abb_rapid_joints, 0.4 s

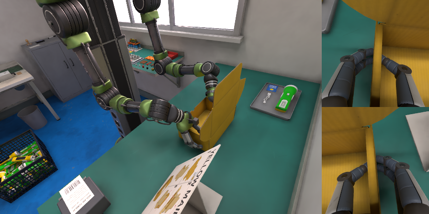R joints -6 4 102 38 -67 80, 629 -111 38, 64 -2 -77, -3 -100 0, 4, tips 0 -13 144, 12 8 146, -12 8 146. L joints -2 5 101 43 -71 74, 636 136 40, 64 -1 -77, -2 -100 0, 4, tips 0 10 144, 12 -11 147, -12 -10 146. Torso joints 585. Base. Camera 831 -484 602, -57 52 -63, 74 66 -12
T_ROB_R: MoveAbsJ [-6.2,4.1,101.7,38.2,-67.1,80.0], vmax, fine, tool0;
T_ROB_R: g_MoveTo 3.5;
T_ROB_R: Set_thumb [0.0,-12.9,143.6];
T_ROB_R: Set_index [11.5,7.7,146.0];
T_ROB_R: Set_middle [-11.5,7.9,145.6];
T_ROB_L: MoveAbsJ [-1.5,5.0,100.6,42.5,-71.2,73.7], vmax, fine, tool0;
T_ROB_L: g_MoveTo 3.6;
T_ROB_L: Set_thumb [0.0,10.1,144.0];
T_ROB_L: Set_index [11.5,-10.5,146.8];
T_ROB_L: Set_middle [-11.5,-10.5,145.7];
Set_torso [585.3];
Set_base [0.0,0.0,0.0];

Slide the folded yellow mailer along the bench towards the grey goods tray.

T_ROB_R: MoveAbsJ [-6.3,3.8,102.3,38.3,-67.2,80.0], vmax, fine, tool0;
T_ROB_R: g_MoveTo 0.0;
T_ROB_R: Set_thumb [0.0,4.9,134.7];
T_ROB_R: Set_index [11.5,-10.1,137.1];
T_ROB_R: Set_middle [-11.5,-8.8,137.7];
T_ROB_L: MoveAbsJ [-1.5,4.7,101.2,42.6,-71.3,73.8], vmax, fine, tool0;
T_ROB_L: g_MoveTo 0.0;
T_ROB_L: Set_thumb [0.0,-9.8,133.3];
T_ROB_L: Set_index [11.5,8.5,138.2];
T_ROB_L: Set_middle [-11.5,5.4,138.5];
Set_base [70.0,-5.6,0.0];
